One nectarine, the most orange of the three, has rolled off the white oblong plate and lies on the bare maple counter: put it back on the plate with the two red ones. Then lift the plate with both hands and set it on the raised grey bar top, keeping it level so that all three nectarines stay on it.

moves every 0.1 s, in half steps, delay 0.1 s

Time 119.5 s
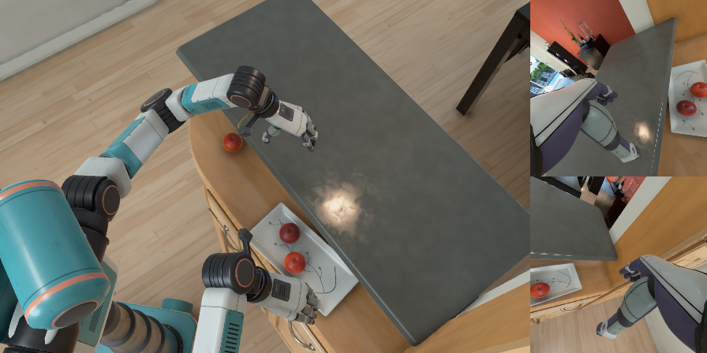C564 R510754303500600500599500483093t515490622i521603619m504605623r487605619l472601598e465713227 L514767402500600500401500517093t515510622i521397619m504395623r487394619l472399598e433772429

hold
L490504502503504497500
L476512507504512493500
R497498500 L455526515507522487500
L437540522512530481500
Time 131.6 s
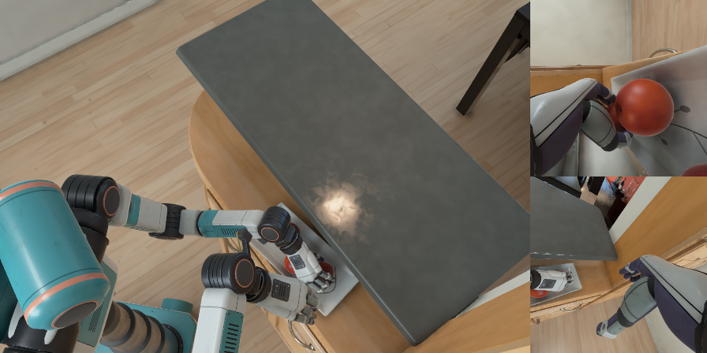C564 R510754303500600500599500483093t515490622i521603619m504605623r487605619l472601598e465714227 L538834337568572511489495599054t514485622i520416623m504417622r488421620l472420607e431821370

Lt500501500m501499500r500498500l500498500
L500502500t500501500i500499500m500498500r500498500
Lt500505500i500496500m500494500r500494500l500495499
Lt500511500i500491499m500492501r500488500l500490497
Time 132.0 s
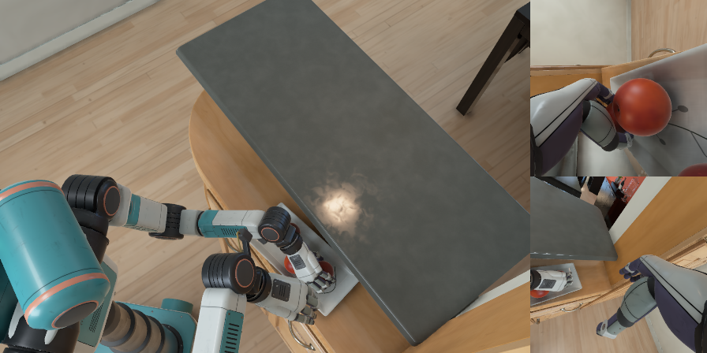C564 R510754303500600500599500483093t515490622i521603619m504605623r487605619l472601598e465714227 L538835337568573512489495599057t515487622i520415623m505415622r488419620l472418606e431821370

Lt500514499i501489498m500490500r500487500l500489496
Lt500511500m500492500r500489500
Li501497499m500496500r500493500l500494498
hold
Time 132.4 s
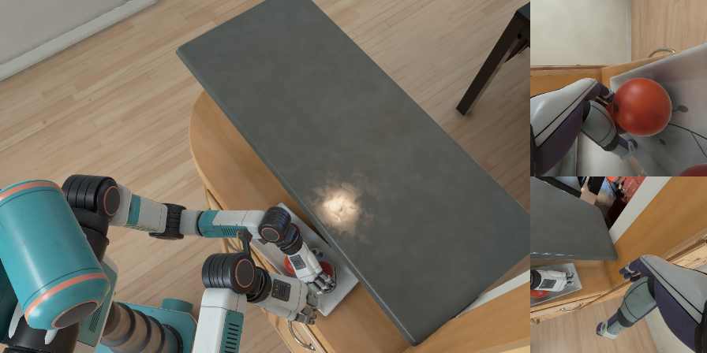C564 R510754303500600500599500483093t515490622i521603619m504605623r487605619l472601598e465714227 L538834337568573512489495599082t515501622i521404621m505404623r488405620l472407603e431821370

hold
hold
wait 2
L494492500
L484482499
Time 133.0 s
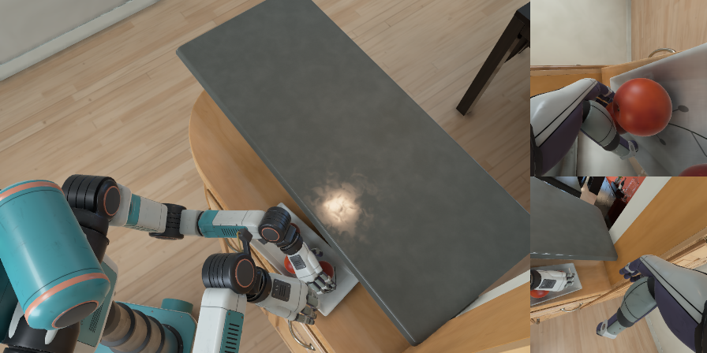C564 R510754303500600500599500483093t515490622i521603619m504605623r487605619l472601598e465714227 L538834337568573512489495599083t515502622i521404621m505404623r488403620l472404602e431821370

L476474496
L469466495
L465460499497496503500
L461454509490490507500
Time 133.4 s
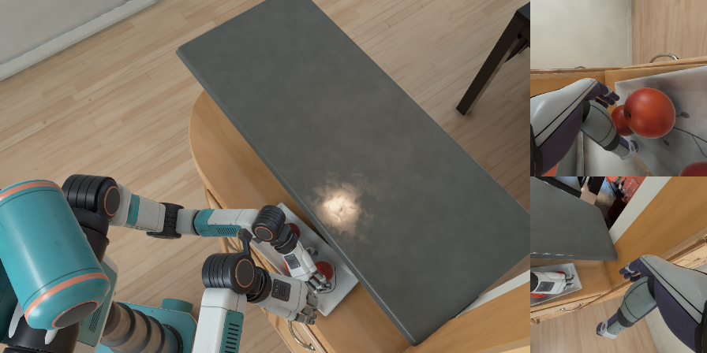C564 R510754303500600500599500483093t515490622i521603619m504605623r487605619l472601598e465714227 L533829336568573512489495599083t515502622i521404621m505404623r488403620l472404602e428822371

L459454525480482514500e486504492
L462458539472470523500e490504490
L465466547468464527500e490498516
L465474550468462530500e489498520
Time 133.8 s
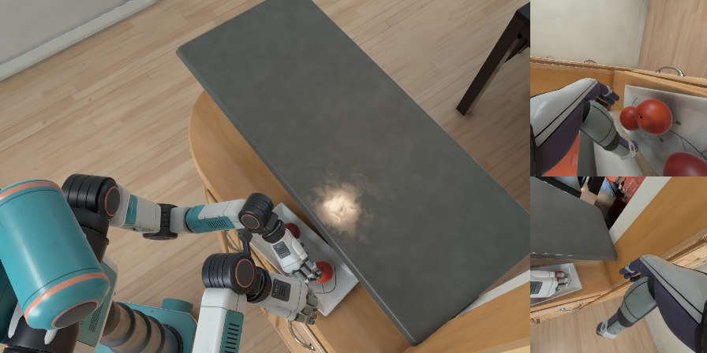C564 R510754303500600500599500483093t515490622i521603619m504605623r487605619l472601598e465713227 L524820341558581510475506597083t515502622i521404621m505404623r488403620l472404602e425822370

L464478549468462530500
L464482543467460529500
L463488542469460529500e480502512
L461494540469460529500e478502517
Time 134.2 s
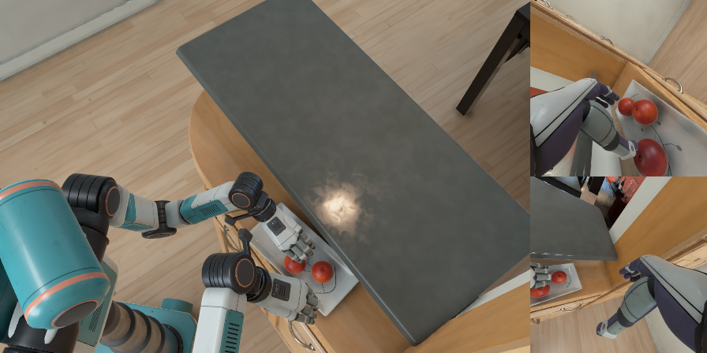C564 R510754303500600500599500483093t515490622i521603619m504605623r487605619l472601598e465713227 L516815351537593502445520581083t515502622i521404621m504404623r488403620l472404602e423823371

L461498540469460529500e476504505
L461502537469458529500e471502513
L461506535469458529500e468502510
L461510535471460527500e463502509
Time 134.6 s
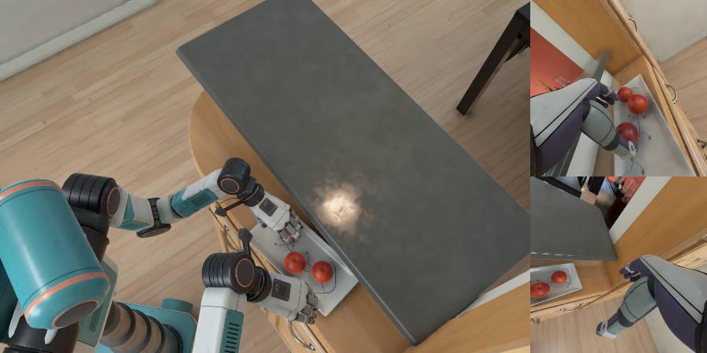C564 R510754303500600500599500483093t515490622i521603619m504605623r487605619l472601598e465713227 L506815360517598487419522555083t515502622i521404621m505404623r488403620l472404602e417823375

L460514533471460527500e459500511
L458518532469458529500e452498515
L458520529469458529500e447496515
L458524529471458527500e440494519
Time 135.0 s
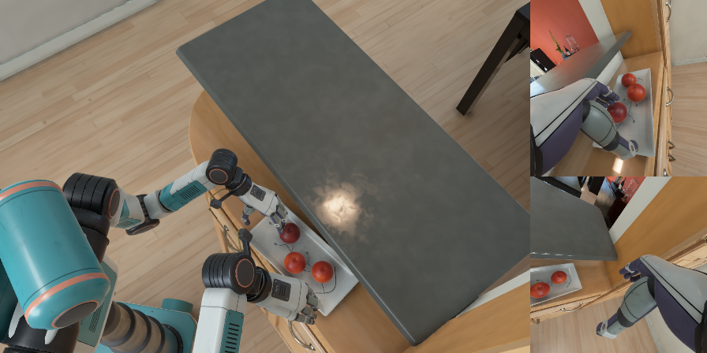C564 R510754303500600500599500483093t515490622i521603619m504605623r487605619l472601598e465713227 L498818365505595471405513527083t515502622i521404621m504404623r488403620l472404602e408823377

L459524525474460524500e446496507
L464524523476464522500e449494507
L471520516480472517500e456492508
L479514510487482513500e472496500
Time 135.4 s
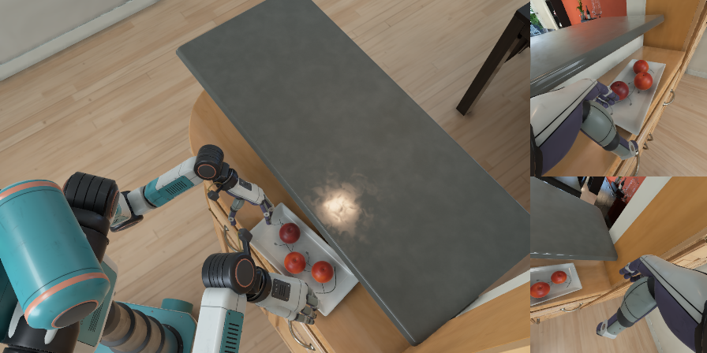C564 R510754303500600500599500483093t515490622i521603619m504605623r487605619l472601598e465714227 L488823371499586449401494492083t515502622i521404621m505404623r488403620l472404602e395822379

L489508506493488507500e489500495
hold
hold
hold
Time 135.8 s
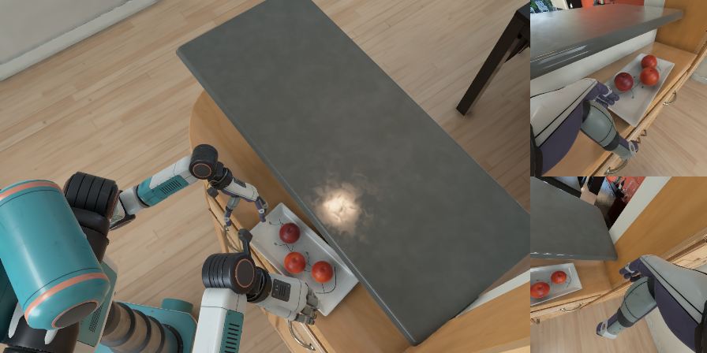C564 R510754303500600500599500483093t515490622i521603619m504605623r487605619l472601598e465714227 L485825372500582443402487482083t515502622i521404621m505404623r488403620l472404602e392822379

hold
Li499499500m499505500r500501500
Lt500503500i497496499m499520498r500512501l501506502
Lt501506500i496494498m501547482r500539492l502526504
L499500501t501507500i496494498m502552468r503559470l507551491
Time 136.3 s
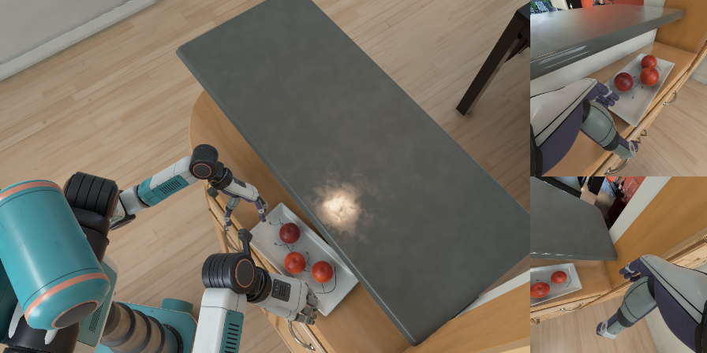C564 R510754303500600500599500483093t515490622i521603619m504605623r487605619l472601598e465714227 L485825372500583444402487482081t515502622i520403621m504410623r488405620l472405602e392822379

Lt500506500i497496498m501538469r504551460l508554473
Lt500503500m500514484r503528466l507537470
Lm501505490l504514479
Lr500502494l502503490
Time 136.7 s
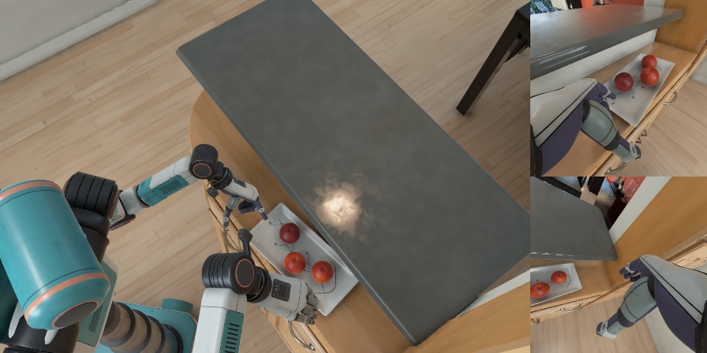C564 R510754303500600500599500483093t515490622i521603619m504605623r487605619l472601598e465714227 L485825373500583444402487482066t515510622i516397619m506461592r491466585l479463583e392822379

L500500497r500501498l502502494
L504510493503494500500l502501496e490496504
L510522487507488501500e480492509
L512534484509484503500l502500498e479492507
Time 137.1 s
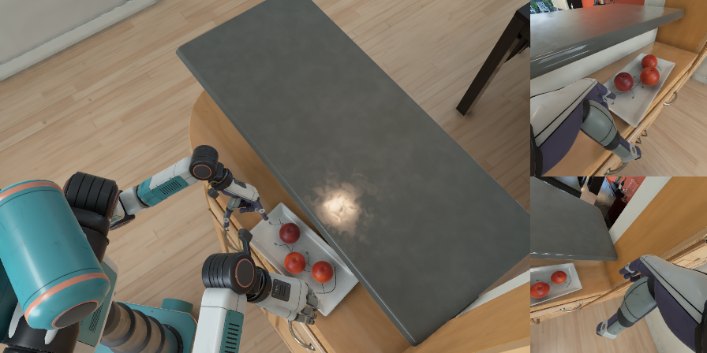C564 R510754303500600500599500483093t515490622i521603619m504605623r487605619l472601598e465714227 L486826372500583444403487481065t515510622i516397619m506463587r491469578l481467573e391821379

L514538483510482501500e482496502
L508534486507486501500e484500493
L504528493
L501526499e489498497
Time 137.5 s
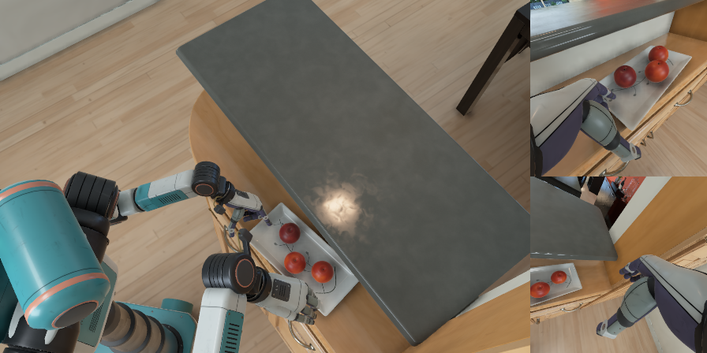C564 R510754303500600500599500483093t515490622i521603619m504605623r487605619l472601598e465714227 L489834369505587450406487469065t515510622i516397619m506463587r491469579l481468571e387821380

L499522501e487494510
L496512507501498499500e486490520
L493506513501498501500e488488524
L489504520
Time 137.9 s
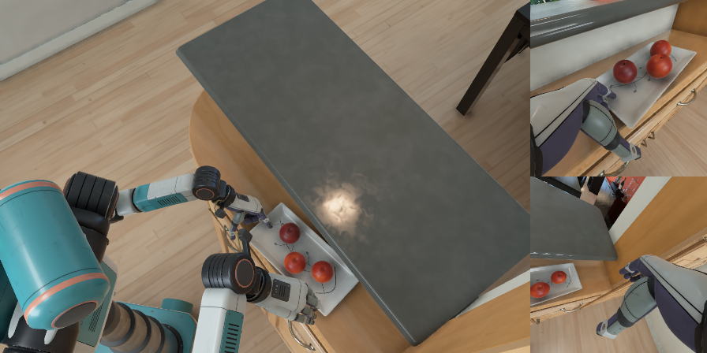C564 R510754303500600500599500483093t515490622i521603619m504605623r487605619l472601598e465714227 L489838369506587451406489468065t515510622i518396618m506463587r491469579l482468571e384819381

L486504531
L481504543i495502500
L475504551i493502500
L471504558i493503500
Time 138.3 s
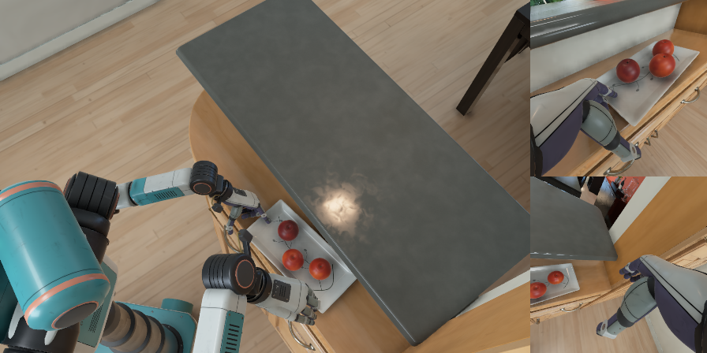C564 R510754303500600500599500483093t515490622i521603619m504605623r487605619l472601598e465713227 L486838374506587451406489468066t515510622i521395618m506463587r491469579l482468571e381817385

L469504564i492504501
L469504567i492505501
L469504567i492505501
L471504561
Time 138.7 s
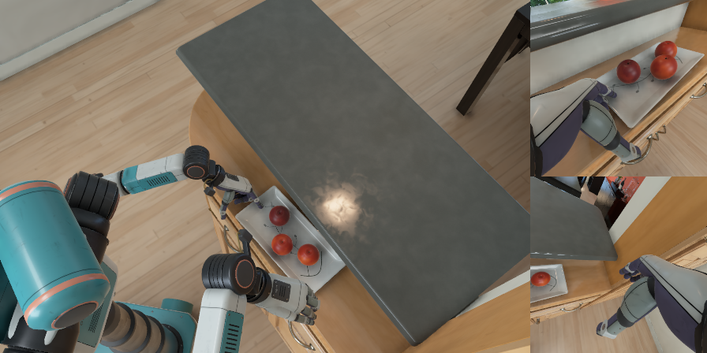C564 R510754303500600500599500483093t515490622i521603619m504605623r487605619l472601598e465713227 L481838386506587451406489469066t515510622i519395618m506463587r491469579l482468571e375812390

L474506553i492504500
L478506543i492504500
L482506536i492504500
L486506529i491504500
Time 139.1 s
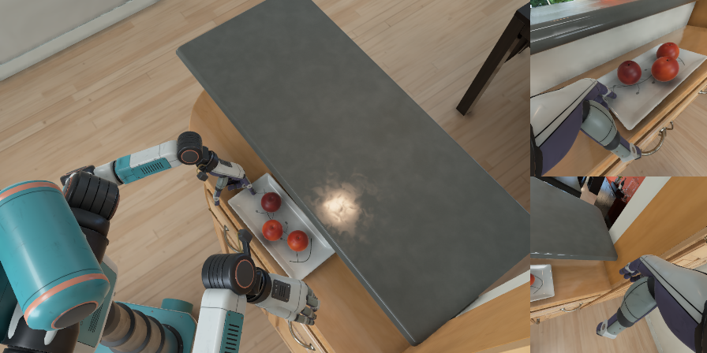C564 R510754303500600500599500483093t515490622i521603619m504605623r487605619l472601598e465713227 L476838396507587451406490469065t515510622i518396619m506463587r491469579l482468571e372809393

L489504520
L492490514i492504500
L493474510i493504500
L496458513497494500500
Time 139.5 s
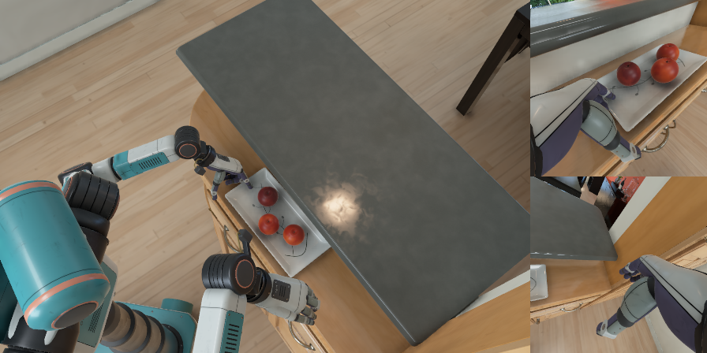C564 R510754303500600500599500483093t515490622i521603619m504605623r487605619l472601598e465713227 L474836400506587451406489468065t515510622i513397618m506463587r491469579l482468571e371808395

L498450520496488496500i501500500
L495468543493476487500i503497500
L493490562488466480500i504497500
L491500558490470482500
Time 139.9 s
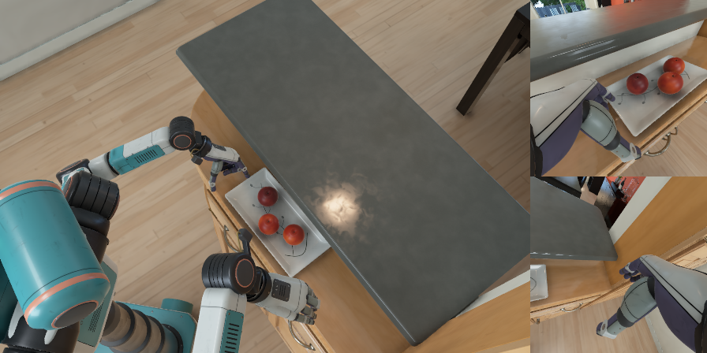C564 R510754303500600500599500483093t515490622i521603619m504605623r487605619l472601598e465713227 L474828406515585449409492459064t515510622i512399619m506463587r491469579l482468571e369807395

L494502541493478487500
L498502520496488493500
hold
hold
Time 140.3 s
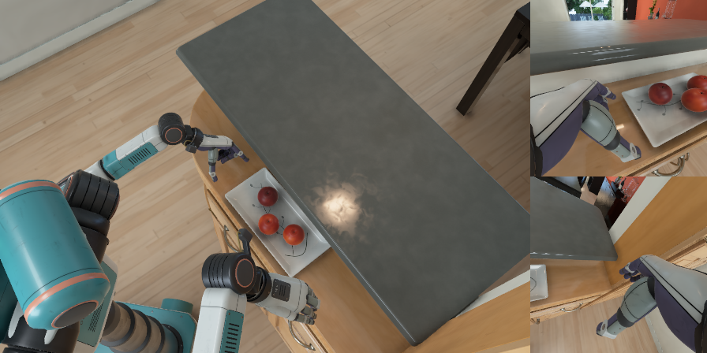C564 R510754303500600500599500483093t515490622i521603619m504605623r487605619l472601598e465713227 L473828415532579448417498445065t515510622i515397619m506463587r491469579l482468571e368810388

R500514503507502498500
R500532506517502497500
R500554508530502495500
R500572514541504495500
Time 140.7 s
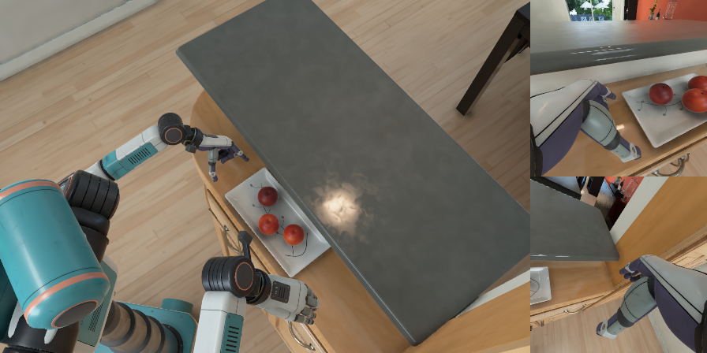C564 R510758304501600506598500482093t515490622i521603619m504605623r487605619l472601598e465716225 L473828415532579448417498445065t515510622i515397619m506463587r491469579l482468571e367810388

R502592521549502498500
R506606528554500502500
R511614535555500506500
R516616541555498512500
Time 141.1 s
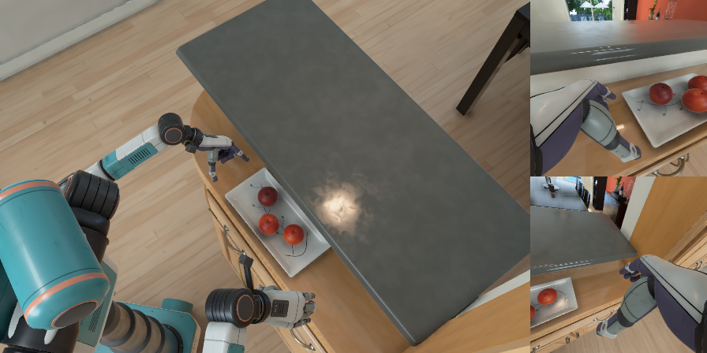C564 R511777310502592540598505482093t515490622i521603619m504605623r487605619l472601598e464737215 L473828415532579448417498445065t515510622i515397619m506463587r491469579l482468571e367810388

R522614546553494520500
R526612550549494527500
R531606555544496535500
R534596557540496539500
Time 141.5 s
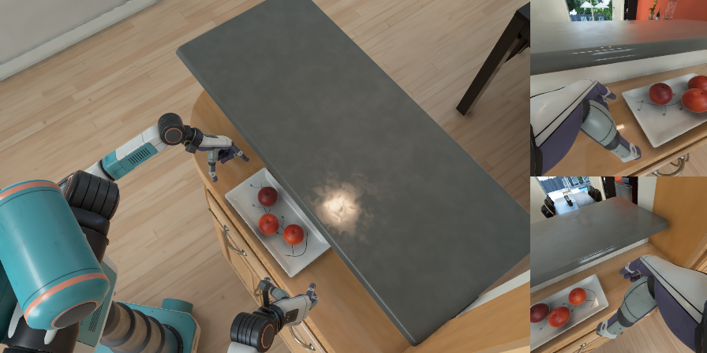C564 R515801321488569571596526491093t515490622i521603619m504605623r487605619l472602598e461762215 L473828415532579448417498445065t515510622i515397619m506463587r491469579l482468571e367810388

R533578552530498538500
R529562545523500534500
R522540532515500525500
R513526521509500517500
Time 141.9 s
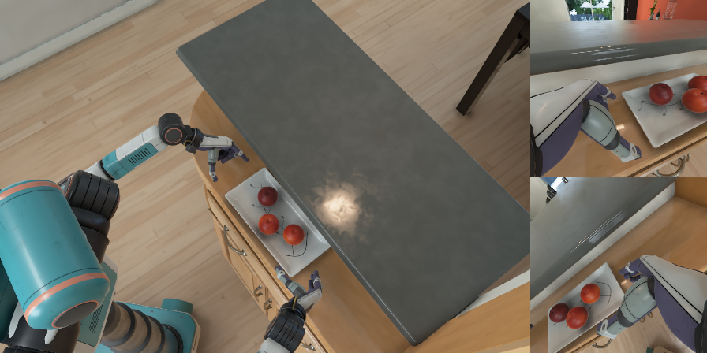C564 R521818333470544585585553502093t515490622i521603619m504605623r487605619l472602598e462774228 L473828415532579448417498445065t515510622i515397619m506463587r491469579l482468571e367810388

R507510510503502508500
R501504504500502503500
hold
hold
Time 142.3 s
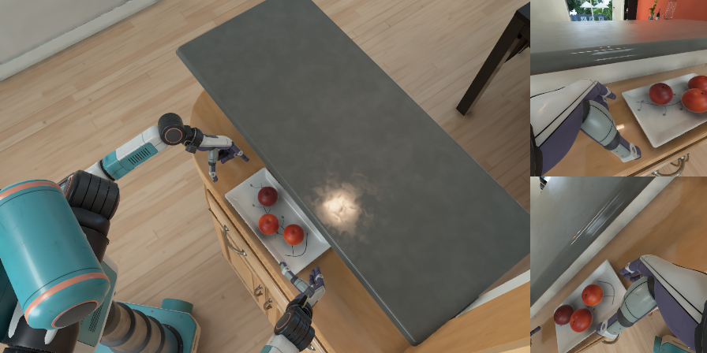C564 R522821336467538587580560504093t515490622i521603619m504605623r487605619l472602598e463777233 L473828415532579448417498445065t515510622i515397619m506463587r491469579l482468571e367810388

hold
Ri499500500m500494501r500499500
Ri497500500m500474499r500482503l500494503
Ri495500500m501446484r501452496l501474507
Rm502441468r502437476l507445495
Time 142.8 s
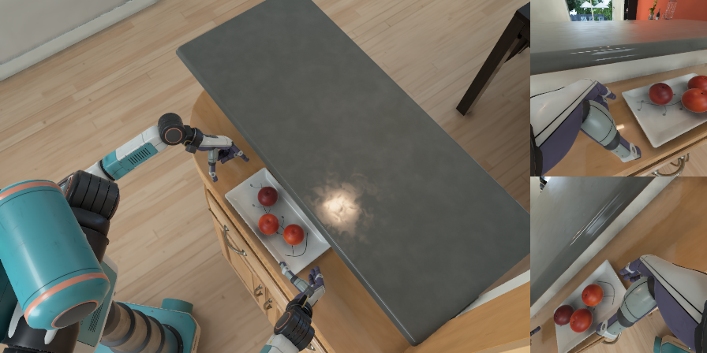C564 R522821336467538587580560504093t515490622i520603619m504597624r487602620l472601599e463777233 L473828415532579448417498445065t515510622i515397619m506463587r491469579l482468571e367810388

Ri497500500m502458466r503447462l509440475
Rr503470462l508458467
Rm501495490r501490482l504483476
Rr501498495l503496489
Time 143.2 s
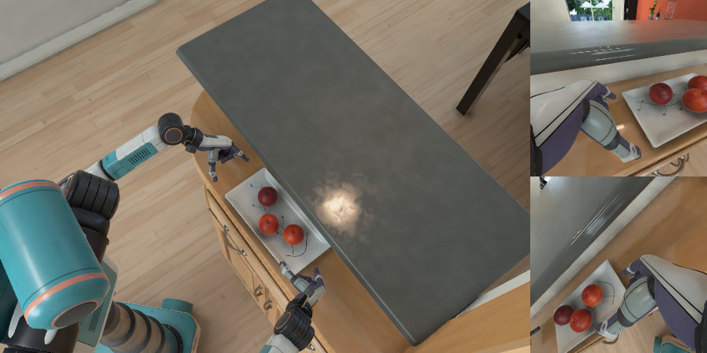C564 R522821336467538587580560504065t515490622i516603619m506538590r490535588l479537583e463777233 L473828415532579448417498445065t515510622i515397619m506463587r491469579l482468571e367810388

R500500500r500499497 L500500500
R499510504r501499495l501499497 L507510498500498500500
R499522510 L515522495
R496534516501502501500r500500498 L522536491500496500500
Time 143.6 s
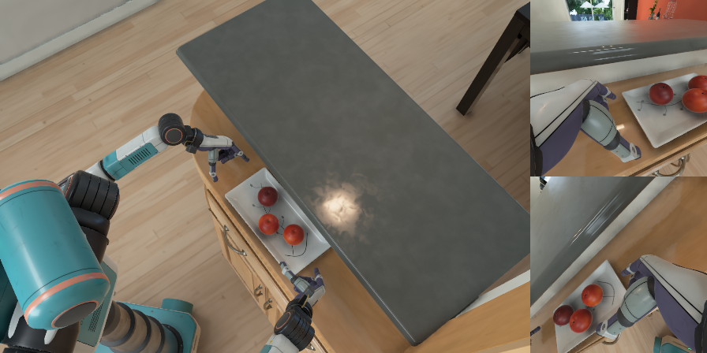C564 R522822336467538587580560504065t515490622i516603619m506537587r491532581l482533572e463778233 L474829415533579449417498444065t515510622i515397619m506463587r491469579l482468571e368810388

R496540518r500500499 L525542491500494500500
R496536516500502500500 L522536491500494500500
R497524511r500500499 L517524491
R493512513 L513512490
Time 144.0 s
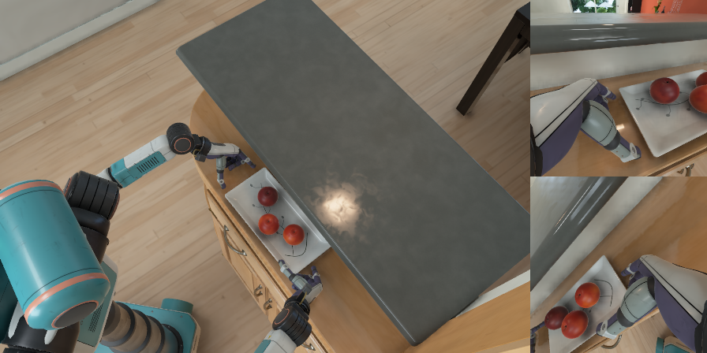C564 R522830340468537587580560503065t515490622i516603619m506537587r491531579l482532571e462782238 L479837413534579449419497441065t515510622i515397619m506463587r491469579l482468571e372813385

R488504516 L511506486e503502500
R488500516 L511502486500498500500e497496506
R489500514 L510502487e497494509
R492500511 L508500489e499498504
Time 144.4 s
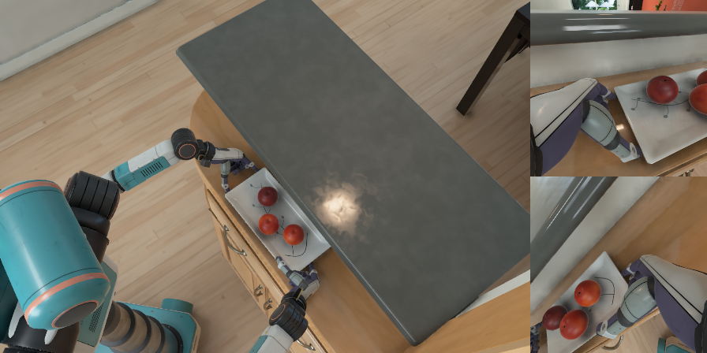C564 R520832343469537587580560503065t515490622i516603619m506537587r491532579l482532570e462783239 L482839411535579450420497441065t515510622i515397619m506463587r491469579l482468571e373814385

R493500510 L507498490
R493498507 L506496491
R493494507i501497501 L504494493t503500500i502499500
R494490506 L503490494t504500500
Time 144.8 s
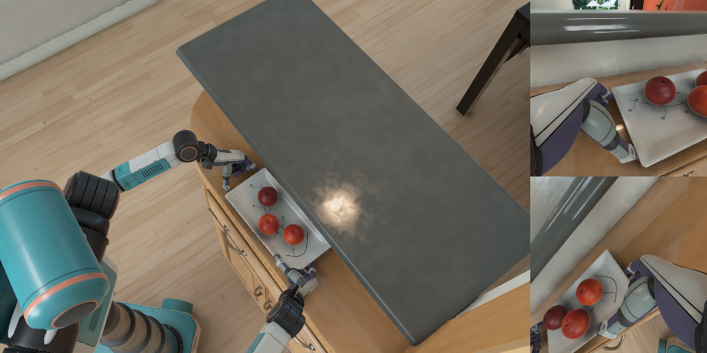C564 R519832344469538587580560502067t515490622i515606617m506537587r491532579l482532570e462782240 L483839409535580450420497440065t512510622i513397618m506463587r491469579l482468571e373813385

R494486506i501494502 L503486494t506500500i504500500
R496484504i502492503 L501482496
R497482506i503489504 L501482496t507500500i505500500
Ri504488505 Li504500501
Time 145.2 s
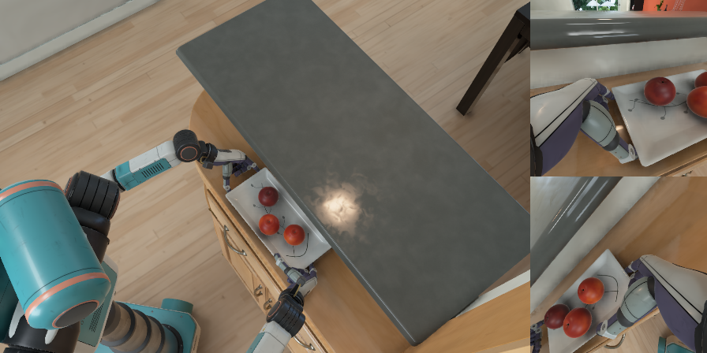C564 R519830344469538587580560502068t515490622i513610615m506537587r491532579l482532570e462781239 L483838409535580450420497440064t512509622i514397618m506463587r491469579l482468571e373813386

Ri504488505 Lt507501501i504500501
R494492506i504487505 L501492496
Ri504485505 Lt507501500
Ri504485505 L501494496t508501500
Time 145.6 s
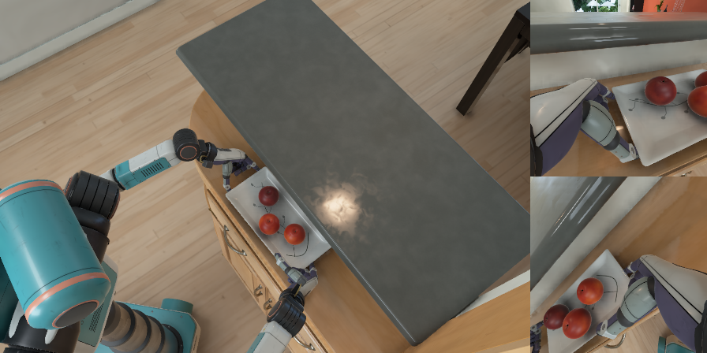C564 R519830344469538587580560502068t515490622i515608616m506537587r491532579l482532570e462781239 L483837409534580450420497440065t513510622i515396618m506463587r491469579l482468571e373813386

Ri503485505 Li504500500
Ri503486504
Lt508500500
R486492506504500499500i503485504 L501492493501504499500
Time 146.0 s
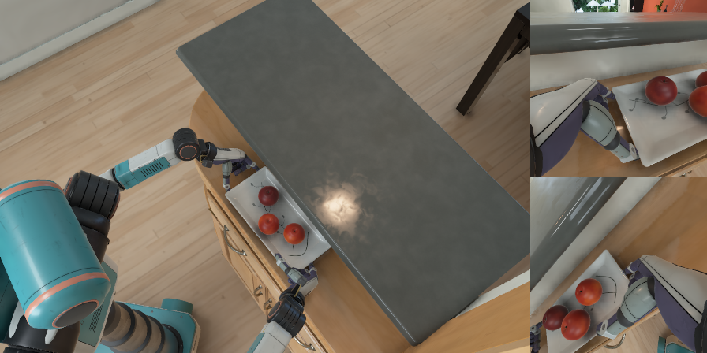C564 R519829344470538587580560501066t515490622i516605618m506537587r491532579l482532570e462781239 L483837409534580450420497440065t514510622i515397619m506463587r491469579l482468571e373813386

R475488500504502499500 L497490489501506499500
R460486492503504500500 L491488486500508497500t508500500
R446484484503508500500 L486486480499512499500
R433484477503512500500i502486503 L483482478499516499500t509500500
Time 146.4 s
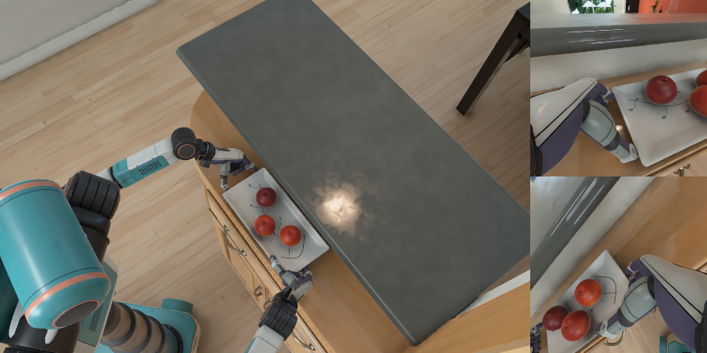C564 R515828341474538589580560497065t515490622i516603618m506537587r491532579l482532570e461781234 L481836408532580449417498444065t514510622i516396618m506463587r491469579l482468571e371812387

R422480472503514500500 L477480475499520499500
R417470470503514500500 L477472472501520499500t509501500
R419460472503516500500 L480462472501520499500
R432450479504514499500 L485452475499518499500i504501500
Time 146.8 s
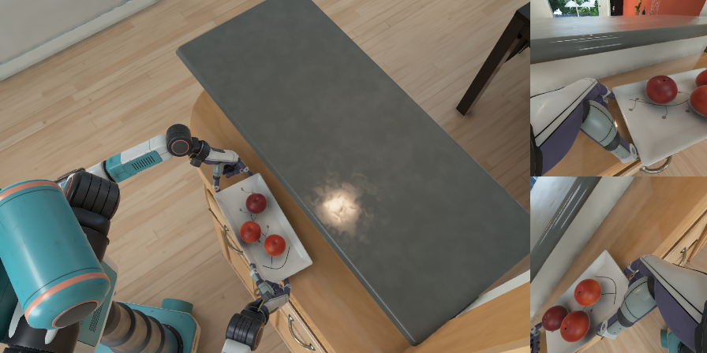C564 R500824333486539591579560486064t515490622i516602618m506537587r491532579l482532570e453784220 L476832404525580446411498455065t514510622i516396618m506463587r491469579l482468571e367808390

R450440488504508499500 L493442479499514499500
R466428495503504500500 L500430483499510499500
R476416499503504500500 L504418487500508500500
R480412500504504499500 L507412487500508500500t509500500
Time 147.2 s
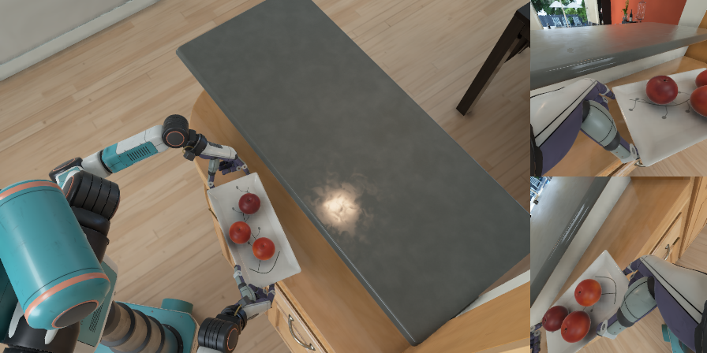C564 R492812328495538592577560479065t515490622i515602618m506537587r491532579l482532570e447786213 L474819401520580443407497464065t515510622i516397618m506463587r491469579l482468571e366804396

R482412502503502497500e521464495 L508412489499508499500
R489416506501500499500 L511418491499508499500i503502501
R497426509503500500500 L518428493499506499500i503504502
R512438514503500500500i503487504 L531440499499504499500t509501501i502506502
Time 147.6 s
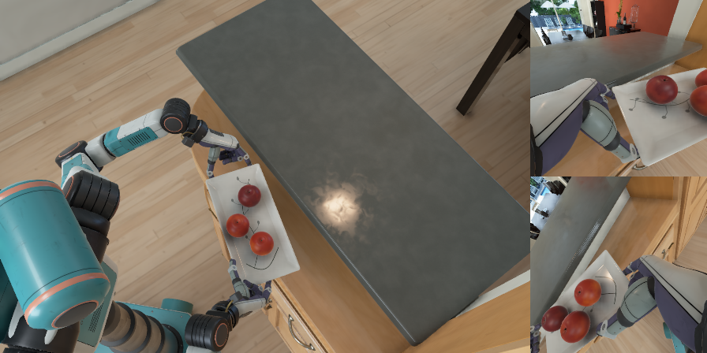C564 R491795327499538592576560476065t515490622i515602618m506537587r491532579l482532570e451779211 L476802401517580442405497468064t515510622i516397618m506463587r491469579l482468571e371800406

R527448521 L543450505499504499500i502507503
R547462529503498497500 L558462512t509499501i503507502
R563476536 L574478519i504507502
R573486540 L582488524501502499500t508496501
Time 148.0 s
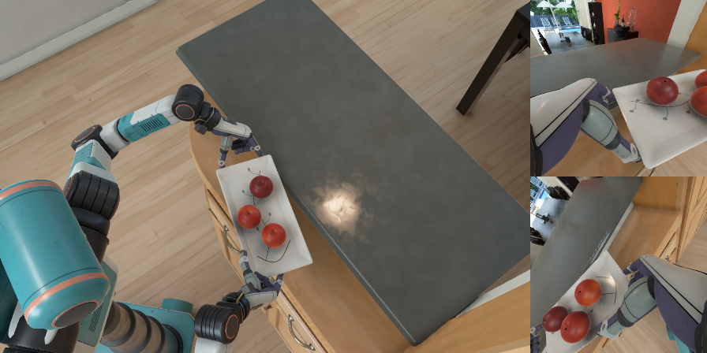C564 R499787330502539592576560474066t515490622i516604618m506537587r491532579l482532570e456773215 L487794404516579441405497470066t516513622i515401620m506463587r491469579l482468571e382795416

R579492543i503485504 L585494524t508495501
R580494544 L585496524t508494501
R579494543 L585496524t507494501i504506502
R579494543 L585496524t507494501i504507502
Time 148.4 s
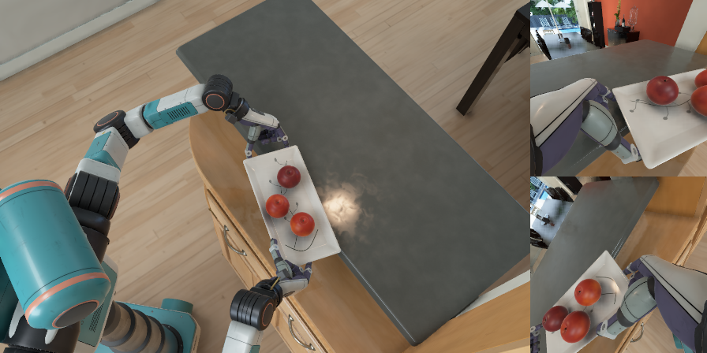C564 R515786336501539592576560474065t515490622i516604618m506537587r491532579l482532570e463770225 L503794410515580442404497471065t516513621i515402620m506463587r491469579l482468571e397790424

R577494544 L584496525t506494501
R579494545 L584496525i504508502
R579494545 L585496524
R577494544 L584494523t505496501
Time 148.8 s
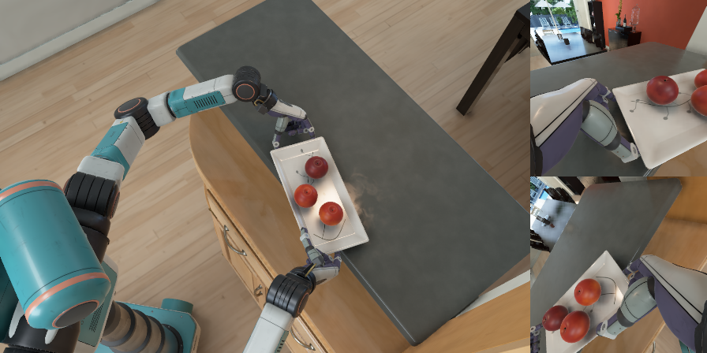C564 R536787344501539592576560474065t515490622i516603619m506537587r491532579l482532570e468767237 L523794418515580442404497471061t517509622i515402620m506463587r491469579l482468571e412782429

R573494543 L581494523500502497500i505508502
R566494541e516468582 L571496521
R553498537e511462572 L560500519500500497500t504497501
R537502530e507470562 L544504509
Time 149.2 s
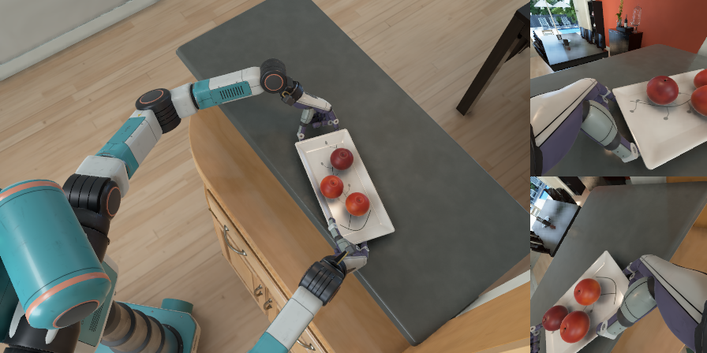C564 R552788350501538592576560474065t515490622i516603619m506537587r491532579l482532570e472761254 L540795425515580441404497471061t517509622i515403620m506463587r491469579l482468571e428773430

R520510522e504482545 L527510501t503497501
R506512517e500492528 L514514497t503497501
R497510514e500498517 L507514493
R496504513e499500510 L501506490t503498501
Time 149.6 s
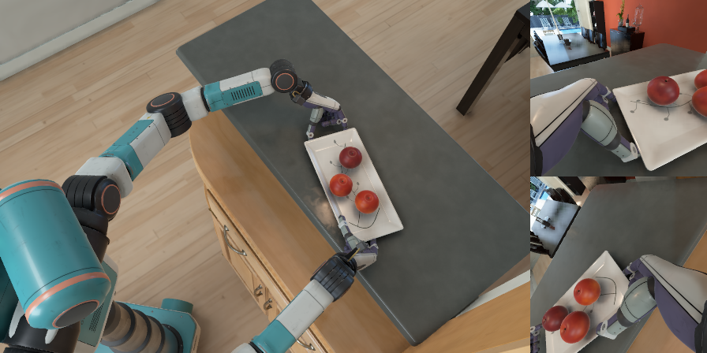C564 R558792352501538592576560474065t515490622i516603619m506537587r491532579l482532570e473757263 L545799427516580442405497470061t516509622i516404620m506463587r491469579l482468571e436773427

L498500490t503498501
hold
R492496514503496500500
hold
R492494511 L498496493t503498500
R493494507 L497496497
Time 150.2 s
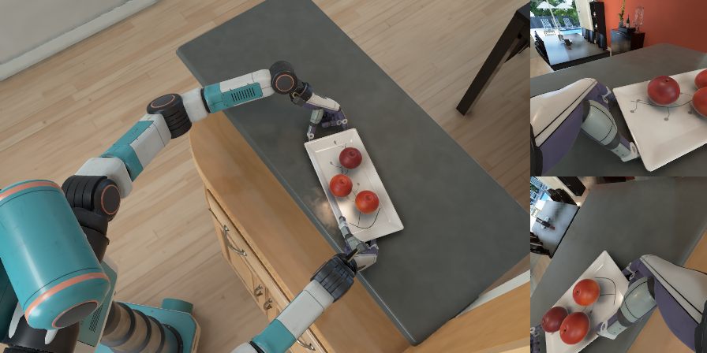C564 R558793352502538592576560474064t515490622i517601619m506537587r491532579l482532570e473757263 L545800427517580442405498470061t516509622i516404621m506463587r491469579l482468571e436774427

R496492501e503492497 L496496501t502499500
R499490496i501489502e503488494 L493494507
R500486489e503488489 L493490513t501500500i502505501
R502484480e503490483 L492484520t500501500i501503501
